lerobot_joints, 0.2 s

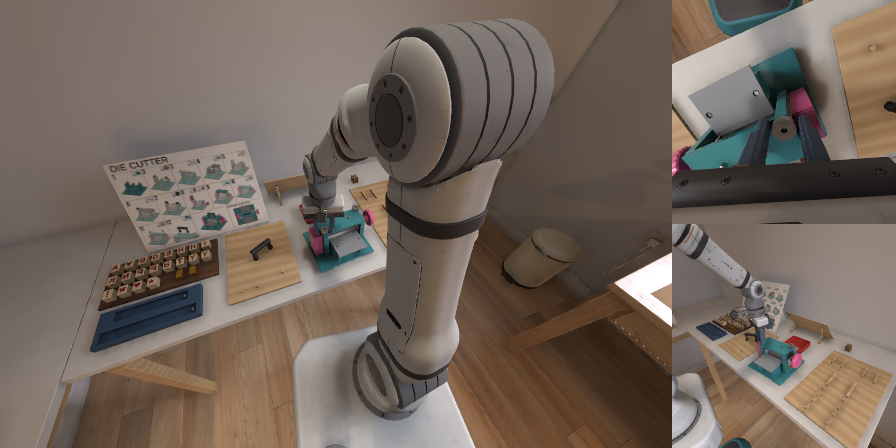R joints -12 9 126 0 45 18, 441 84 131, 0 0 -100, 10 100 0, 32. Torso joints 428. Base. Camera 0 135 657, 65 -13 -75, -19 -98 0
{"j1.pos": -12.4, "j2.pos": 9.0, "j3.pos": 125.6, "j4.pos": -0.1, "j5.pos": 45.3, "j6.pos": 18.1, "grip.pos": 29, "t1.pos": 428.1, "forward.pos": 0.0, "left.pos": 0.0, "turn_left.pos": 0.0}

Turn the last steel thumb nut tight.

{"j1.pos": -12.3, "j2.pos": 9.3, "j3.pos": 125.3, "j4.pos": 0.1, "j5.pos": 45.8, "j6.pos": -10.7, "grip.pos": 29, "t1.pos": 428.1, "forward.pos": 0.0, "left.pos": 0.0, "turn_left.pos": 0.0}
